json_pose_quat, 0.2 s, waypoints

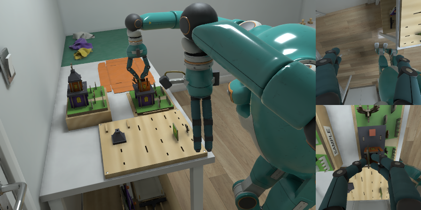R 523 -327 146, 0 1 -100, -97 -24 0, 9, tips 0 -13 146, 12 15 148, -12 12 147. L 329 308 272, 0 0 -100, 0 -100 0, 126, tips 0 75 145, 12 -74 147, -12 -74 147. Base. Camera 392 857 631, 4 -88 -48, -100 -1 -7
{"right": {"position": [0.523, -0.327, 0.146], "rotation": [0.004, -0.787, 0.617, 0.001], "gripper": 0.009, "thumb": [0.000, -0.013, 0.146], "index": [0.012, 0.015, 0.148], "middle": [-0.012, 0.012, 0.147]}, "left": {"position": [0.329, 0.308, 0.272], "rotation": [0.001, 1.000, 0.000, 0.001], "gripper": 0.126, "thumb": [0.000, 0.075, 0.145], "index": [0.012, -0.074, 0.147], "middle": [-0.012, -0.074, 0.147]}, "base": [0.000, 0.000, 0.000]}

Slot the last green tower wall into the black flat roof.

{"right": {"position": [0.523, -0.327, 0.148], "rotation": [0.007, -0.788, 0.615, 0.001], "index": [0.012, 0.013, 0.147]}}
